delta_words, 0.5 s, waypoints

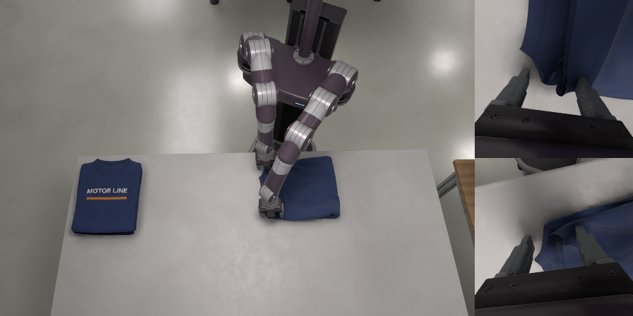R 130 1702 766, 12 99 0, 99 -12 1, 69. L 140 1701 534, 12 99 -8, 99 -12 1, 76. Base. Camera 1732, -1 90 43, 100 1 0

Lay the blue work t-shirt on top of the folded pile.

R down 8 L down 7 away 1 B500500500
